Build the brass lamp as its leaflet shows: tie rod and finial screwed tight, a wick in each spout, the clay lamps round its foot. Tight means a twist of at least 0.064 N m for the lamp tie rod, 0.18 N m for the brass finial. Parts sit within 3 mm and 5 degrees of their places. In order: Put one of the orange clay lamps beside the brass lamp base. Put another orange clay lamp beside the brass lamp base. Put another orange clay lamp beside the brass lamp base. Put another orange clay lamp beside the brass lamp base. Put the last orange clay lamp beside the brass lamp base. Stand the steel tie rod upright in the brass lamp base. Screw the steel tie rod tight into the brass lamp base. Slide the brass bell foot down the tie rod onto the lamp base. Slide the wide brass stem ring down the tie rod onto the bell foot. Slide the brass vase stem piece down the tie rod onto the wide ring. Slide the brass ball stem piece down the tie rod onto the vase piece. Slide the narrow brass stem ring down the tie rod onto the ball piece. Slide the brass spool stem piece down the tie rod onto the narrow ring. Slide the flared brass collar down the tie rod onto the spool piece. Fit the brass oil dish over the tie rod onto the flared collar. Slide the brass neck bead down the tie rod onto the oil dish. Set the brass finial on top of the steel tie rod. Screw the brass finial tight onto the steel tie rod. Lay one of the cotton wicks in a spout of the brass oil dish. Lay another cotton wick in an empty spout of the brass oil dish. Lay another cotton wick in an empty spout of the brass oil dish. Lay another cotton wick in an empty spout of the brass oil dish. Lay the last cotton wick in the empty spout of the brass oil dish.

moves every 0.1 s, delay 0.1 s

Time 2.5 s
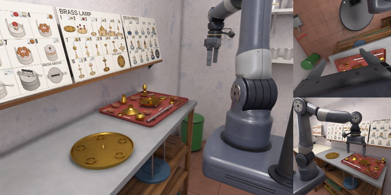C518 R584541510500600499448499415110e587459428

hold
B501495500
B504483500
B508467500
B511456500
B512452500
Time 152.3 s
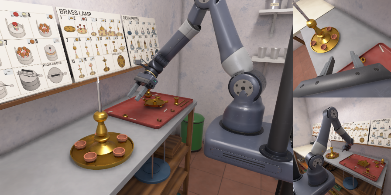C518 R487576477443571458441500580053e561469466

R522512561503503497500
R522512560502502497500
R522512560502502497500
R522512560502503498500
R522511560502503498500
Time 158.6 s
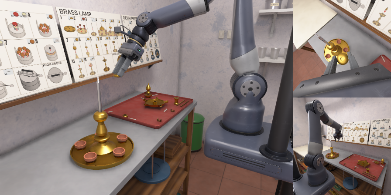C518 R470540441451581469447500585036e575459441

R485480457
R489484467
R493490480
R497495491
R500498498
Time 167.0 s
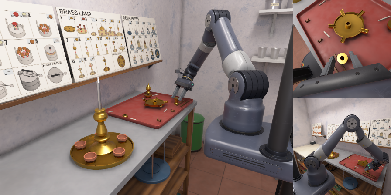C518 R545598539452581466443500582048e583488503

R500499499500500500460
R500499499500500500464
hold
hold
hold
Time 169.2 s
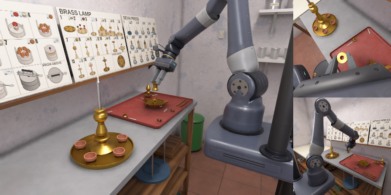C518 R507558483454581464439500579029e580459451

R470474454
R470475455
R470474454500499501500
R469474455
R470474455499499500500
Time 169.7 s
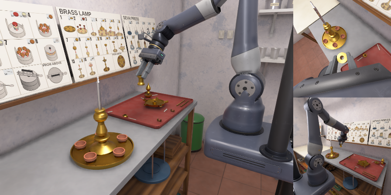C518 R492546460454581464437500578029e583458443

R469474454499498500500
R469473454
R469474455
R471475458499499501500
R474477462
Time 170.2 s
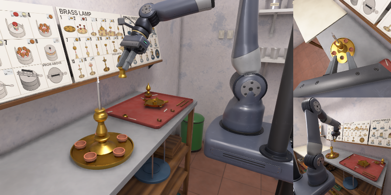C518 R475533434455581462436500577029e580458439

R480483472500499501500
R488489482
R495495493
hold
hold
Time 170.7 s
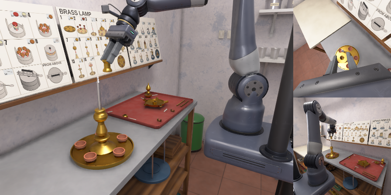C518 R466525421455581462435500576029e575459437

hold
hold
hold
R502498502
hold
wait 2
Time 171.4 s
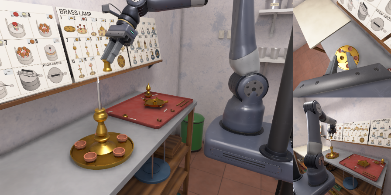C518 R466525421455581462435500576029e575459437

R495501495
R489503489
R485507485
R485510485
R490514490
R497519497
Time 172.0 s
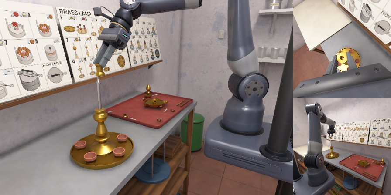C518 R459529415455581462435500576029e568461436

R501529501
R501539501
R501547501
R501547500
R501536500
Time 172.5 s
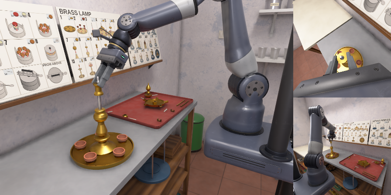C518 R459550414455581462435500576029e560464436

R501523501
R501510501
hold
R501503500500500499500
hold
R501499501500500500500
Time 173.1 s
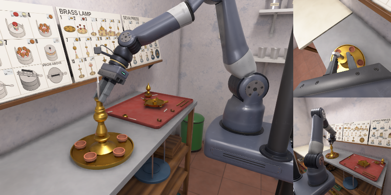C518 R459558414455580461435500576029e557465436

hold
hold
hold
R501500500500500500516
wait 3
R501498501
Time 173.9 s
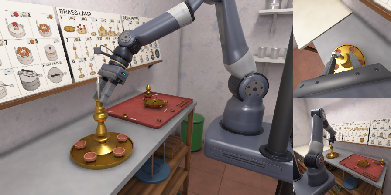C518 R459558414455581461435500576045e557465436

R504495504
R509491508
R516487520500502500500
R520486534499505500523
R520495546499508501500
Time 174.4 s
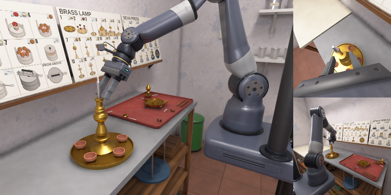C518 R462554419455581462436500577045e562463437

R518507554498511502500
R516514558498512503500
R516517561499513503500
R515517560499513502500
R515517559499513502500
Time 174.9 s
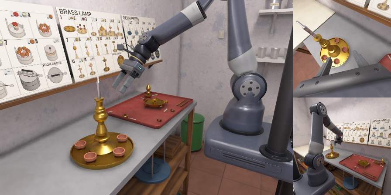C518 R473559451443577471454500589068e569461446

R515517559500513503500
R515517560500513503500
R516517560500513503500
R516516560500513503500
R516516560500514503500
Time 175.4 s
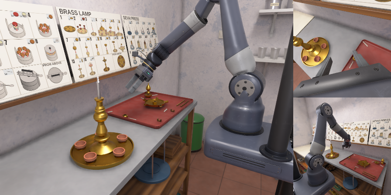C518 R481568483434573484477500597068e567464458

R516517560500514503500
R516517561500513503500
R516516560500513503500
R516516560500513503500
R516516559501513503500
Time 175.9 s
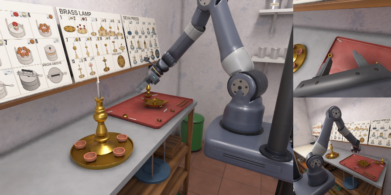C518 R489576513428570499500500600068e566470472

R516516559501513503500
R516515559501513503500
R517515560501513503500
R517516559501513503500
R516515558501513503500
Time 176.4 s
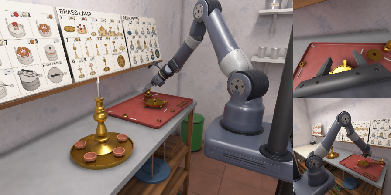C518 R498586546426565517523500597068e566480489

R516514555501513503500
R512511542501510502500
R507506526501506501500
R504502513501503501500
hold
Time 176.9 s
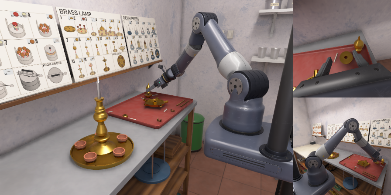C518 R505593572429562532542501591068e568492502

hold
hold
hold
hold
R499499498
hold
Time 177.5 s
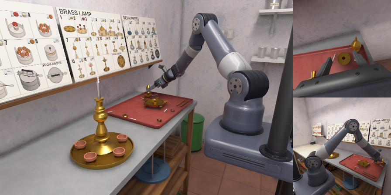C518 R505593572428562533542500591068e568492502

hold
hold
R496504501
R491509503
R491515504
R495517503
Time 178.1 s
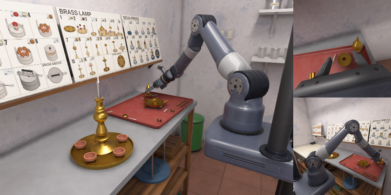C518 R503595573428562533542501591068e567494503

R498517501501501500500
R500513499
R501507499500500500500
hold
hold
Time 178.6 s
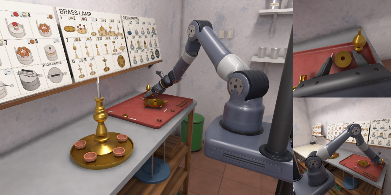C518 R501603573429562533543500590068e564499506

R501499499500500500460
R501499499500500500460
R500499500500500500460
R500499500500500500468
hold
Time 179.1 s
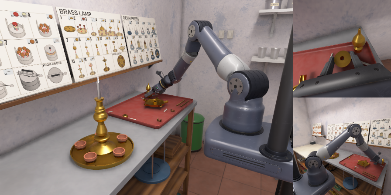C518 R502603573429562533542500591051e564499506

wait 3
R500491498
R500482496500499500500
R497470486500497500500
R493463473500494500500
R489464459501491500500
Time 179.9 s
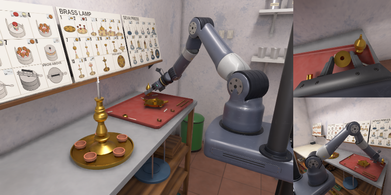C518 R501596571428562532541500591051e565494502

R486471449500488500500
R485475445500487500500
R484475443500487501500
R484475443500487501500
R485475443500486500500
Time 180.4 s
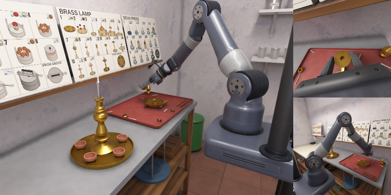C518 R493580544423562517521500598051e566479487

R485474442500486500500
R485474442499487500500
R485475443499487500500
R486475444500486500500
R486475445500487500500
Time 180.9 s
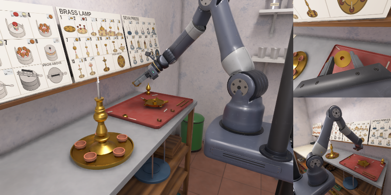C518 R484566513422562497497500600051e568468470

R485474443500487501500
R486475444499487501500
R486474443499486500500
R486474443500486500500
R486474444500487501500
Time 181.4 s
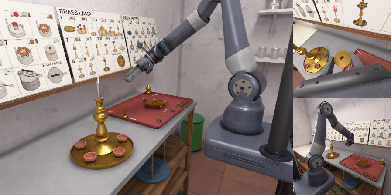C518 R476553483425562478472500596051e571462455

R487474444500487501500
R487474444500487500500
R487473444499487500500
R487475446499487500500
R487475447499487501500
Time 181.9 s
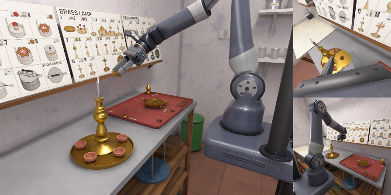C518 R469540452432562461450500587051e575459445

R489477452499488501500
R492482465500491500500
R495489479500495500500
R498494491
hold
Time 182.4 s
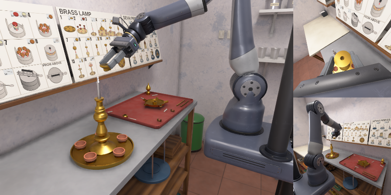C518 R463530430441562449435500576051e574459441

hold
hold
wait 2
R502500502
hold
hold
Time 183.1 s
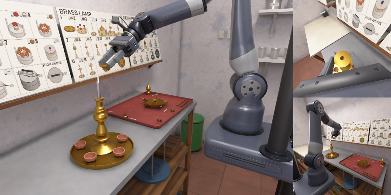C518 R463530430440562449435500576051e574459441

hold
R499499493
R496499484
R493499473
R491500467
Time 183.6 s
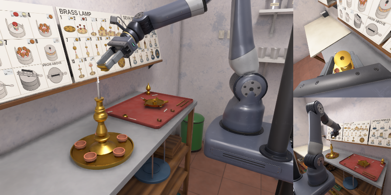C518 R461530423440562449435500576051e573459439

R493505471
R496510482
R499515492499500501500
R500521498
R501530501
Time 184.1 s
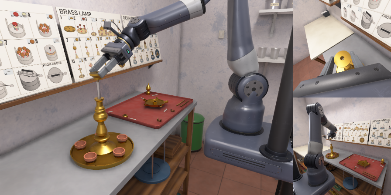C518 R458537414440561449435500576051e568461437

R501537501
R501532501
R501521501
R501511501
hold
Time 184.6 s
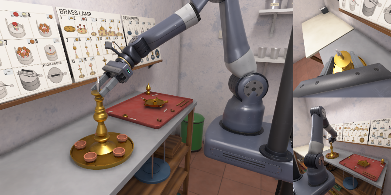C518 R458552414440561449435500576051e561463438

hold
hold
R501499500500500500515
hold
hold
hold
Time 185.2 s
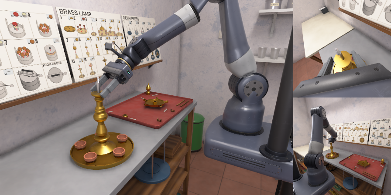C518 R458552414440561449435500576066e561463438

R504496503
R508491507
R516487517
R524485529
R528492539500499500475
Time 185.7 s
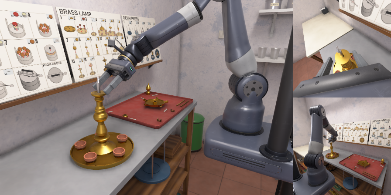C518 R463548419440561449435500576066e568461440

R527507548
R524518553
R523522555
R524524556
R523525556
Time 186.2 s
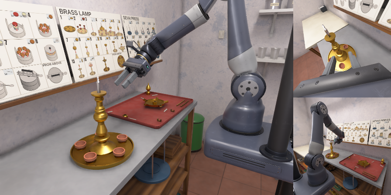C518 R477553446440561448434500576041e569462450

R523525555
R524524555
R524524555501500499500
R523524555
R523524556
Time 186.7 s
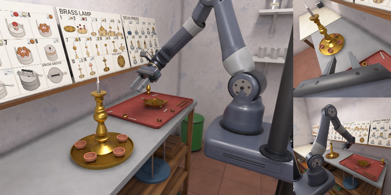C518 R489566476440561448434500575041e565468468

R524524556
R524524555
R523524553
R523523554
R523523554
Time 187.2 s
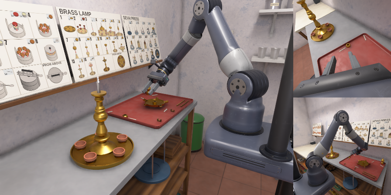C518 R502579506441561448434500575041e566481490

R523523553
R522522551
R518517542
R512512529
R506506514
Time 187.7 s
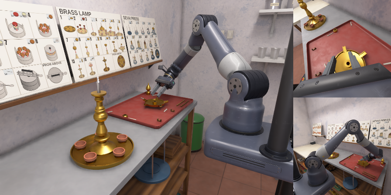C518 R513591532441561448434500575041e570496506

R503502504
R501500500
hold
hold
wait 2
R500499498
